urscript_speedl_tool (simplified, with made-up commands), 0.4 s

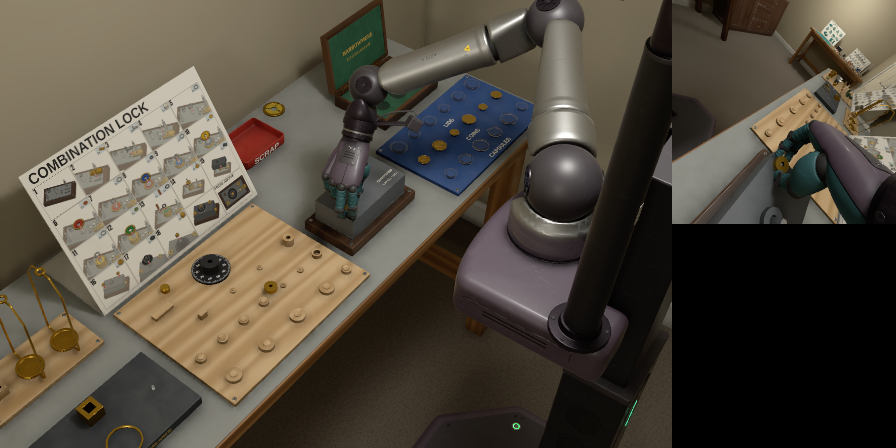R 38 1188 1211, 0 100 0, -38 0 -92, 16, tips 12 32 124, 24 62 125, 6 64 125, -10 42 56, -22 42 51. Base. Camera 1272, 0 71 70, 100 0 0

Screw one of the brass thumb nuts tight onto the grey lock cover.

speedl(in_tool([-0.001, -0.001, 0.000, 0.01, -0.02, 0.35]), a=5)
rq_move(251)
set_thumb([0.000, 0.002, -0.001])
set_index([0.000, 0.000, 0.000])
set_middle([0.001, -0.002, 0.000])
set_ring([0.000, 0.000, 0.000])
set_little([0.000, 0.000, 0.000])
set_base([0.000, 0.000, 0.000])
